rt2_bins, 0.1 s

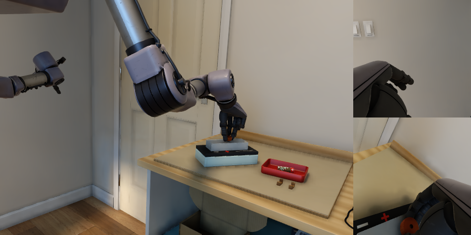R 478 -447 901, 0 1 -100, 96 -27 0, 20, tips 13 30 124, 22 64 125, 5 64 125, -12 41 57, -27 39 52. L 517 407 1005, 61 14 -78, -8 -97 -24, 96, tips 15 12 123, 26 -105 124, 5 -106 125, -16 -106 122, -40 -102 103. Base. Camera -479 -624 1151, 91 36 -20, 37 -93 5

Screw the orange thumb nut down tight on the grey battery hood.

0 128 128 128 128 128 101 242 128 128 128 128 128 128 128 128 128 128 128 128 128 128 128 128 128 128 128 128 128 0 128 128 128 128 128 128 128 128 128 128 128 128 128 128 128 128 128 128
